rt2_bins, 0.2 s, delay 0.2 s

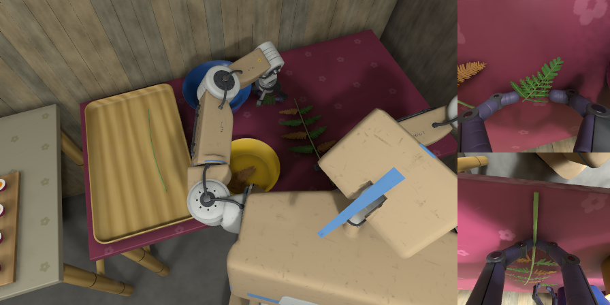R 339 7 17, 35 23 -91, -54 84 0, 0, tips 0 -7 146, 0 9 146. L 589 230 0, 27 -5 -96, 16 99 0, 42, tips 0 30 130, 0 -29 130. Base. Camera -167 151 949, 46 16 -88, 23 -97 -6

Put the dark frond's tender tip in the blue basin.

0 128 128 128 128 128 128 255 128 128 128 128 128 128 128 128 134 128 128 128 203 128 127 127 128 128 128 128 128 128
